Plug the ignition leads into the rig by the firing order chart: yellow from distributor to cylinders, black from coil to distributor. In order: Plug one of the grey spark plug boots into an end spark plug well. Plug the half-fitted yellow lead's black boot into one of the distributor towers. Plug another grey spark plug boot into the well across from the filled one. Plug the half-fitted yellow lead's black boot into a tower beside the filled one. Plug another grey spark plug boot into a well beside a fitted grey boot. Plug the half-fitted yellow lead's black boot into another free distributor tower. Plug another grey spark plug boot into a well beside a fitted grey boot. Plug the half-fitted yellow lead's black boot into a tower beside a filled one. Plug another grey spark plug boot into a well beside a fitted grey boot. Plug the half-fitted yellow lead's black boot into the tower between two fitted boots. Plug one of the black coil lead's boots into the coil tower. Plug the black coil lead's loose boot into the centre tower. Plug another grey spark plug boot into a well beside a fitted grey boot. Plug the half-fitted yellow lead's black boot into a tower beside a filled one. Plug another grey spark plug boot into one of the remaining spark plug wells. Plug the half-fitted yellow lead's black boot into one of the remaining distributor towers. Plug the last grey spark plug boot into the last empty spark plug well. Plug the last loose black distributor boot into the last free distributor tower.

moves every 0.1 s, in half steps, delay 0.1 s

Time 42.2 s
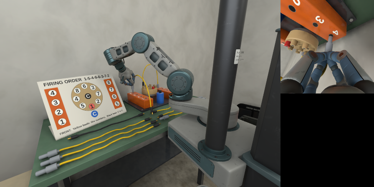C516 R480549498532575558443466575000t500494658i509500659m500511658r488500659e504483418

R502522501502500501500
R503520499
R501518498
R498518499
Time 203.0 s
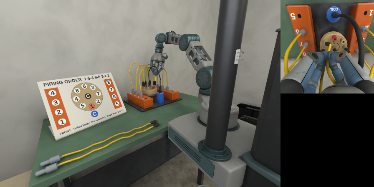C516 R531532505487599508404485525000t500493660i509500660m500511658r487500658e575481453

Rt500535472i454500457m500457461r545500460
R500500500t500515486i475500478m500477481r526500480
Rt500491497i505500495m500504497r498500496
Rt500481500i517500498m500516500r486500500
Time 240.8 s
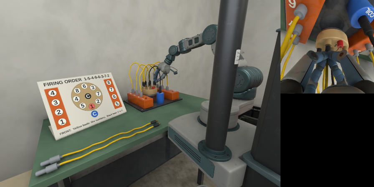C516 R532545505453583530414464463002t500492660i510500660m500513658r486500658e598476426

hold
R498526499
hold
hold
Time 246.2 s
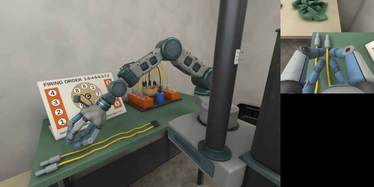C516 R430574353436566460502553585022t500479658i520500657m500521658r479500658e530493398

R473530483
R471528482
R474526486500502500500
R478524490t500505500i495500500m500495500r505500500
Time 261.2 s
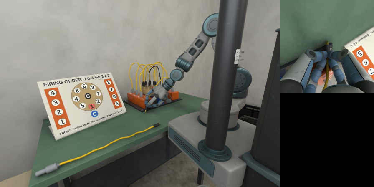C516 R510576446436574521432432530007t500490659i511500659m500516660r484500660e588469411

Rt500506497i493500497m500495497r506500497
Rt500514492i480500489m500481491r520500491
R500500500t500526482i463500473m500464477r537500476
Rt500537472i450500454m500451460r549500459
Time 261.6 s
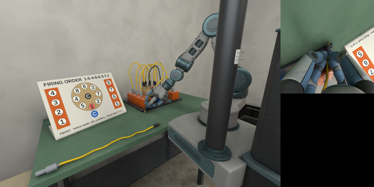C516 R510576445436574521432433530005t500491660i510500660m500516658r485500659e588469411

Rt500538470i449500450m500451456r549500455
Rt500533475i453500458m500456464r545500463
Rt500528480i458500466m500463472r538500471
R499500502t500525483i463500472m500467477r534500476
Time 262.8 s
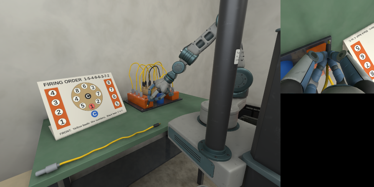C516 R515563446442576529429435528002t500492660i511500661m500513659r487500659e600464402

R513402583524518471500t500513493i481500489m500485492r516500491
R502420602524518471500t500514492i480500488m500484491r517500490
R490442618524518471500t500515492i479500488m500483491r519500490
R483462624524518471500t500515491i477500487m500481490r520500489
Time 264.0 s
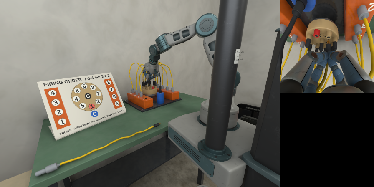C516 R515539493484576563414457529001t500493659i510500660m500512658r488500659e580468415

hold
hold
R502510501
R502522501501500503500
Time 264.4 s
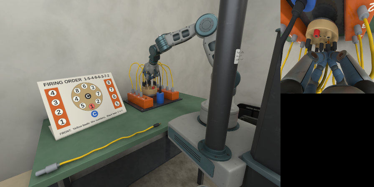C516 R514539493484575564414457529000t500493659i510500660m500512658r488500659e579468414

R502524501
R500520500
R498516499
R500518500t500518490i474500484m500478487r523500486
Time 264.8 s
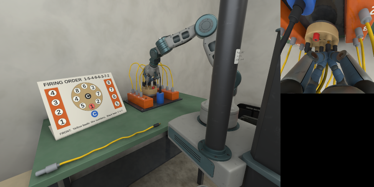C516 R515543493483575564415456529000t500493659i510500660m500512658r488500659e579469415

R501524498t500514493i480500489m500484491r518500491
R501526498t500509495i486500493m500490495r511500494
R501530498
R503534499t500510495
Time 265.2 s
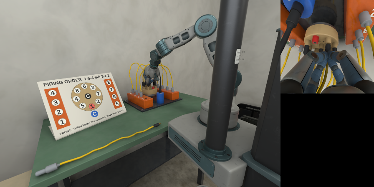C516 R515545493483574565415455529001t500492660i510500660m500513658r487500659e578469415

R502526501i484500492m500488494r513500494
Ri485500492
Rt500511494i483500491m500486493r515500493
Rt500512493i482500490m500485492r516500492
Rt500513493i481500489m500484492r518500491
R501516503t500510494i484500491m500486493r515500493
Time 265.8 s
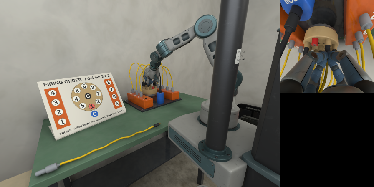C516 R515547493482574565416454528002t500492659i510500660m500514659r486500659e578469415

R500506500498500499500t500501496i494500494m500494496r507500495
R500500500500500500500t500490498i506500497m500503498r497500498
Rt500488499i510500498m500507499r494500499
R499502502i509500499m500506499r494500499
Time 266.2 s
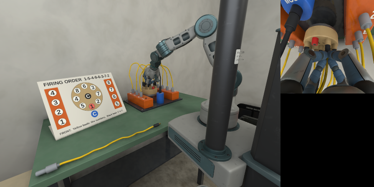C516 R515547493482573566416454528009t500488657i513500658m500516658r483500658e579469414

Rm500505500r495500499
R502498490500504500500t500498500
R509498471500508500500m500501500r499500500
R516504450500514500500m500499500r501500500
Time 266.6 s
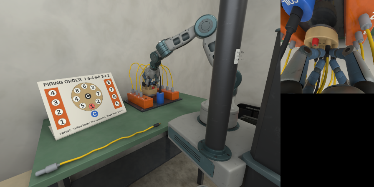C516 R515547491483574566416454530023t500480658i520500658m500522657r478500657e579469414

R522514438500520500500
R526524428500522500500
R533530423500524500500
R538530416500520500500
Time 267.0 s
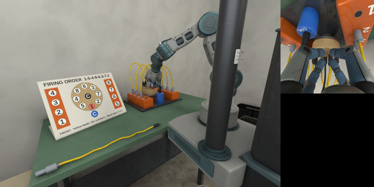C516 R520550478492573567421454541022t500479658i521500658m500521657r479500657e579468409

R544522408498516499500e512488479
R529516399497512501500e509482491
R492512393496508505500e488486501
R458512390487508514500e475492506
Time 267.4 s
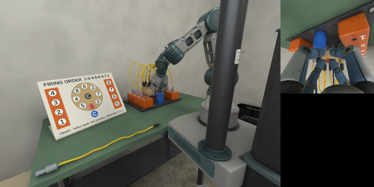C516 R527554458498574568426453549022t500479658i521500658m500520657r479500657e581466405

R436510391478510525500e479494508
R425510395472514533500e482494510
R419510394465514537500e483496512
R416510395463516538500e484496510
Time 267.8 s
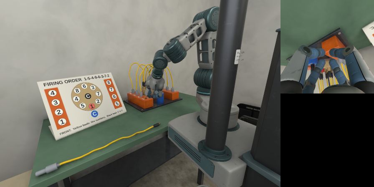C516 R513556435487582556440448562022t500479658i521500658m500520657r479500657e576464406

R418508396461516537500
R417510398460516534500
R414510399456516533500
R414510399455518530500
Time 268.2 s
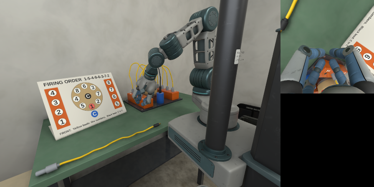C516 R496559413471589536462455581022t500479658i521500658m500520657r479500657e572464407

R416512400454518529500
R415512402452518528500
R414512404451518526500
R414514404450516523500
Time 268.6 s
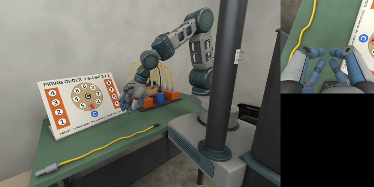C516 R478561392456589512481478596022t500479658i521500658m500520657r479500657e565466404

R413516403449516520500
R412516404447516520500
R413518407444514516500
R413520407443514514500
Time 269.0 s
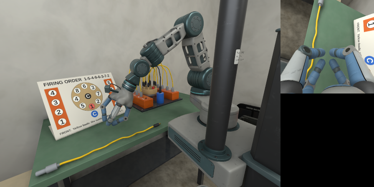C516 R460565371445582487494512599022t500479658i521500658m500520657r479500657e553470401

R412522409444512512500
R418524414452510509500
R426524426464508506500e429550478
R439522441478504505500e442544478
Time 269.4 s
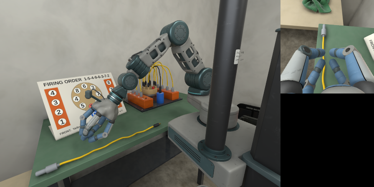C516 R442570352438570465501546589022t500479658i521500658m500520657r479500657e537478397

R454518457488502503500e460536482
R471512471e474524486
R488506488e485508493
Re498502499
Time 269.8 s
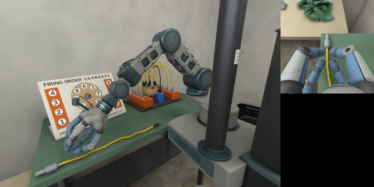C516 R434573344437567460502553585022t500479658i521500658m500520657r479500657e527485393

R499498502499500502500
hold
R499502497t500498500i502500500m500502500r498500500
R490512493
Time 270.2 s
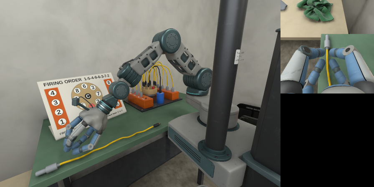C516 R434573344436566460502553585022t500479658i521500658m500520657r479500657e527486393

R479520488
R474528486
R472530485
R474528486
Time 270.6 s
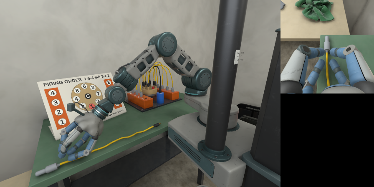C516 R430578341437566460502553585025t500478658i523500658m500522657r478500657e523489391

R477522487500500500500t500505500i494500500m500495500r504500500
R485514493
R496506498t500506500m500495500r504500500
Rt500506500i494500500m500495500r504500500
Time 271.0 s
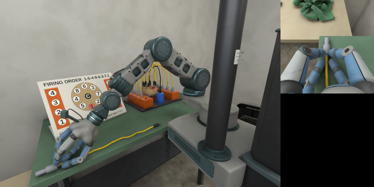C516 R425582339437566460502553585018t500482658i518500658m500519657r480500657e517493389

Rt500506500i494500500m500495500r504500500
Rt500506500i494500500m500495500r505500500
Rt500506500i494500500m500494500r505500500
Rt500506499i494500499m500493499r506500499
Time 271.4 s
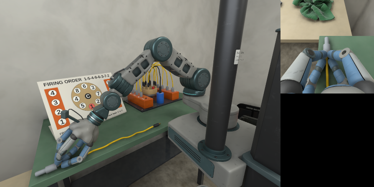C516 R426582339437566460502553585008t500488658i512500658m500516659r483500658e517493389

Rt500507499i493500499m500497499r507500499
Rt500507499i492500499r508500499
Rt500508499m500498498r507500498
R500502500t500507498m500495498r505500498
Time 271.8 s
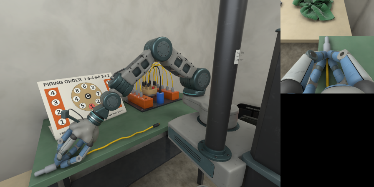C516 R426582339437566460502553585006t500491660i511500660m500516659r484500660e517493389

Rt500514492i480500489m500480490r519500490
R500504500t500524484i465500476m500465479r534500478
R500506500t500522486i468500479m500469482r531500481
Rt500520488i470500480m500472483r528500483
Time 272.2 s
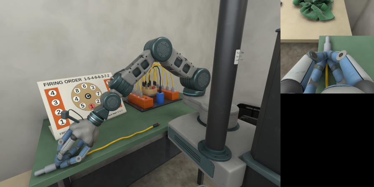C516 R426583339437566460502553585001t500493659i510500660m500513659r487500659e517494389

R500506500t500516491i476500485m500478488r523500487
R500506500t500512494i482500490m500484492r517500492
R502508501t500509495i486500492m500488494r512500494
hold
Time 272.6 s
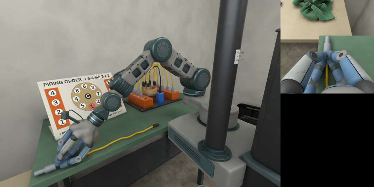C516 R425583339436566460501553585002t500492660i510500660m500513659r487500659e517494389

hold
R500506500
R500502500
R505486503505500498500
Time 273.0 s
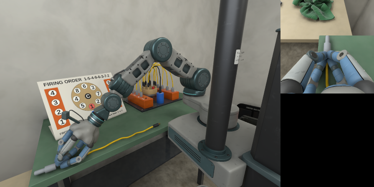C516 R426583339436566460501553585002t500492659i511500660m500513659r486500659e517494389

R513464506510502498500
R524434511517504497500t500511495i484500492m500486494r514500493
R531416519527506495500t500512494i483500491m500485493r515500492
R539410529542508491500i482500490m500484492r516500491
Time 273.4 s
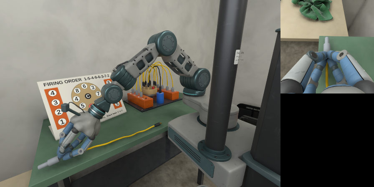C516 R428576341437569465503547588002t500492659i511500660m500513659r486500659e522488389

R545412541554510487500t500513493i480500489m500483491r518500491
R554420551560510484500t500514492i479500488m500481490r519500490
R560430561562512480500t500515492i478500487m500480489r520500489
R564440571562510476500t500515491i477500486m500479488r521500488
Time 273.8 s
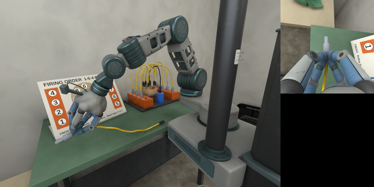C516 R439557352443582500512508599001t500493659i511500660m500513659r487500659e532477386

R567450579559508472500t500516490i476500485m500478487r522500487
R570458587557506467500t500517490i475500484m500477486r523500486
R572464592554502463500t500517490i474500484m500476486r524500486
R572470597549496461500t500518490i472500483m500475485r525500485
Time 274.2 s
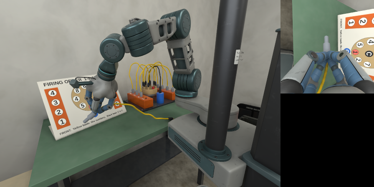C516 R454547370461585536513466593001t500493659i510500660m500513659r487500659e533473381

R574476602543492460500t500516491i475500485m500478487r522500487
R574482607537486458500t500512494i482500490m500484492r516500491
R574486607533480458500t500509495i486500493m500488494r512500494
R575490609528474458500
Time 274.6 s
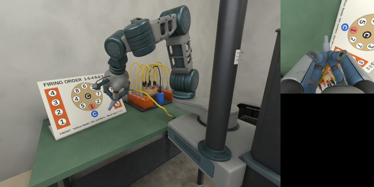C516 R470542391480580557491441580001t500493659i511500660m500513659r487500659e533470382

R576492612524468458500t500510495i484500492m500487494
R574494611518464460500t500511494i483500491m500485493r514500493
R574498613513460462500t500512494i482500490m500484492r516500492
R573502615509458462500r515500492
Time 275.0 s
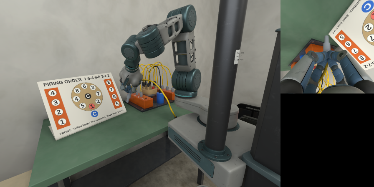C516 R485540415487575565456437564002t500492659i511500660m500513659r487500659e543466393

R571504614506458463500t500510495i485500492m500487494r512500494
R567508612503458464500
R563512612502460468500
R552516603500468476500i484500492m500486493r514500493
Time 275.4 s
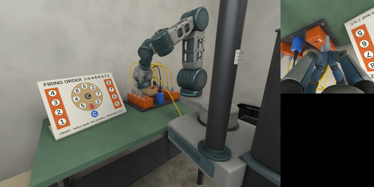C516 R500542439486576563424451542002t500493659i511500660m500513659r487500659e562463408

R539518588499478484500t500511494i482500491m500485492r515500492
R524518568498488490500t500512493i481500490m500483491r516500491
R512516550t500513493i480500489m500482491r517500491
R506510525t500509495i485500492m500487494r512500494
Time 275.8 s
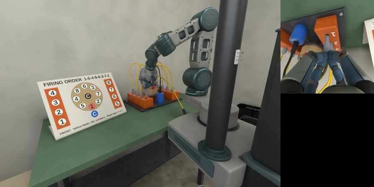C516 R507546456486578561414460531001t500493659i511500660m500513659r487500659e575463412

R501502507
hold
Rt500510495i484500492m500486493r514500493
R500500500t500511494i483500491m500485492r515500492
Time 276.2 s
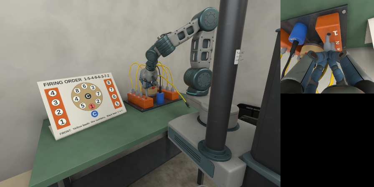C516 R507546458486578561414460531002t500492659i511500661m500514659r487500660e576463412

Rt500512494i481500490m500484492r516500492
R500504500501500503500t500511494i483500491m500485492r514500492
R501508498506500507500t500510495i485500492m500487494r512500494
R501510498507500508500
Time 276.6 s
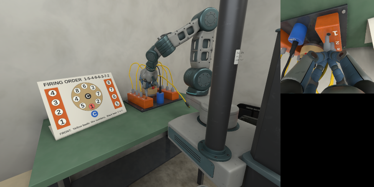C516 R507547458485578561415458531002t500493659i511500661m500513659r487500659e576463412

R499510497507500508500
R499508497506498507500i484500492m500486493r513500493
Ri485500492m500487493
hold
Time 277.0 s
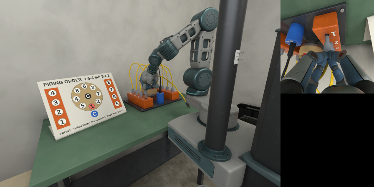C516 R507549458480574565417453529002t500492659i511500661m500514659r487500660e576463412

hold
R499510502i483500491m500486493r514500493
R501518503500502500500t500511494i482500490m500484492r515500492
R501520503t500510495i485500492m500487494r512500494
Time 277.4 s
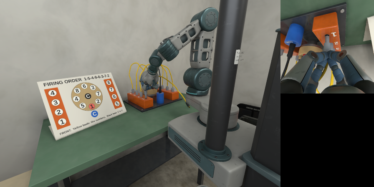C516 R507550458480574565417452528002t500492659i511500661m500513659r487500659e576463412

R500518500
R500518500e489504491
R500520500
R503524499i484500492r513500493
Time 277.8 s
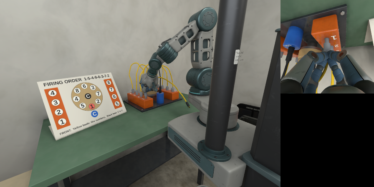C516 R507553458480573565417452529001t500493659i511500661m500514659r487500659e573463411

R497526501t500510495i483500491m500485493r514500493
R500526500t500509495i485500492m500487493r512500493
R502534501r513500493
R500540500t500509495i483500491m500485493r514500493e482510492
